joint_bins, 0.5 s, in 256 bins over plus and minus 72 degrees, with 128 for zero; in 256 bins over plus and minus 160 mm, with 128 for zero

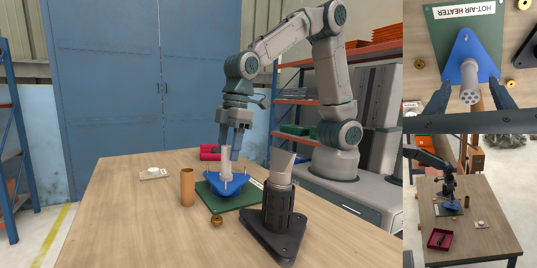R joints 11 14 14 109 -5 49 7, 537 4 119, 15 0 -99, 4 100 0, 60. Torso joints 404. Camera 797 420 270, -39 -90 -20, -91 40 0

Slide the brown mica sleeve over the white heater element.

141 134 143 109 129 148 74 162 128
